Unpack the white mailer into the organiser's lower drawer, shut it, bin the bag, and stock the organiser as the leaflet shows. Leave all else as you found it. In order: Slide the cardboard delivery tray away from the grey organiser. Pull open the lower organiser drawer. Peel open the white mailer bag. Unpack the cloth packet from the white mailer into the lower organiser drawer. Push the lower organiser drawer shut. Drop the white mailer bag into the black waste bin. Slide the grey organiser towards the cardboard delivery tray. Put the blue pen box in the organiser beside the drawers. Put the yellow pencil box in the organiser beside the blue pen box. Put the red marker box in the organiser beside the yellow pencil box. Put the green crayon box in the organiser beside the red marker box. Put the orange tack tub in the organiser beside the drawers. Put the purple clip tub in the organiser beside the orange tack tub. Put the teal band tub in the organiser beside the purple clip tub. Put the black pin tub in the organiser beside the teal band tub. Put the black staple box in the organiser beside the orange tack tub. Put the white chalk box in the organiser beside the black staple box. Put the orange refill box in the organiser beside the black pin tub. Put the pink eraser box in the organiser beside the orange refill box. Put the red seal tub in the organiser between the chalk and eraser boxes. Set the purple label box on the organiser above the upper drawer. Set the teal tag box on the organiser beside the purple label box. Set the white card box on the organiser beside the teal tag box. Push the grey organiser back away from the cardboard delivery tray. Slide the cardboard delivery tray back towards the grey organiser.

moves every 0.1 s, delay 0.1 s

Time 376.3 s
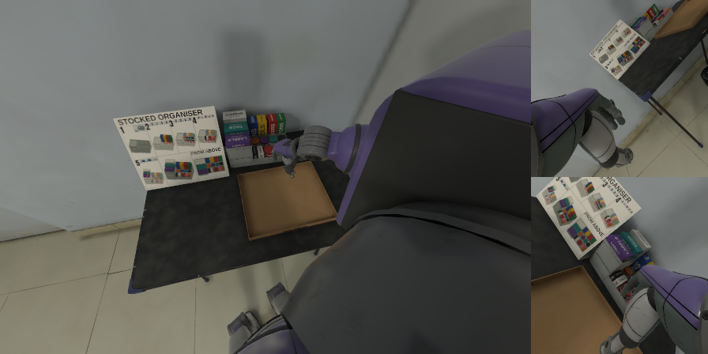C555 R514622349508599506442499582054t515499624i515594626m506543574r490540566e594563300 L382632200482596520503521402040t515481624i524426625m506425625r490460566e458583150 E465555

hold
hold
hold
hold
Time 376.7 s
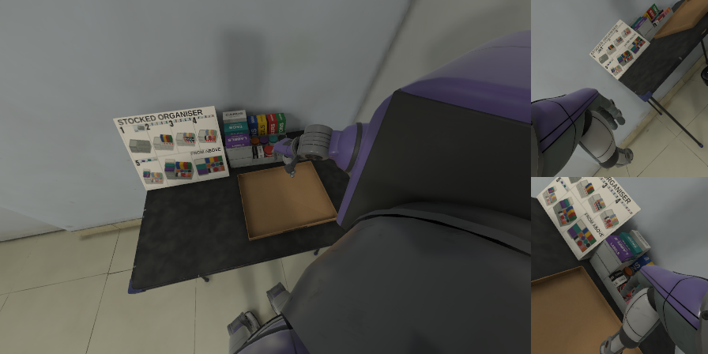C555 R514621349508599506442500582054t515499624i515594626m506543574r490540566e595562300 L382632200482596520503521402040t515481624i524426625m506425625r490460566e458583150 E465555

hold
hold
hold
hold
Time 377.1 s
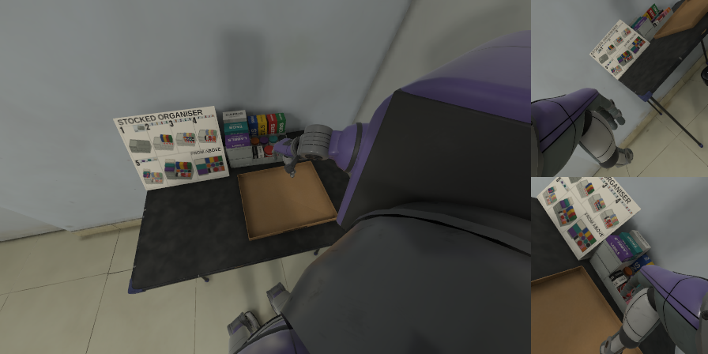C555 R514621349508599506442500582054t515499624i515594626m506543574r490540566e595562300 L382632200482596520503521402040t515481624i524426625m506425625r490460566e458583150 E465555

done
